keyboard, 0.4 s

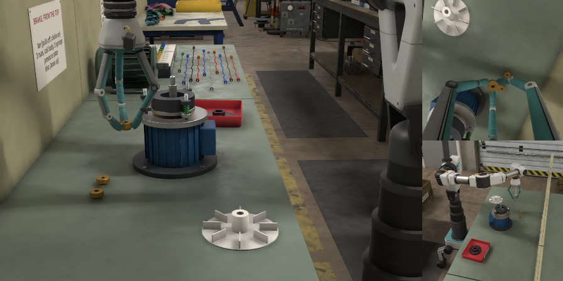R -168 310 1011, -1 100 -1, -98 -1 20, 22, tips 0 -16 198, 15 9 199, -16 9 199. Base. Camera 466, 0 32 95, 100 1 0

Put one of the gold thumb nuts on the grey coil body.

> d58 r38 w67 q19 x15
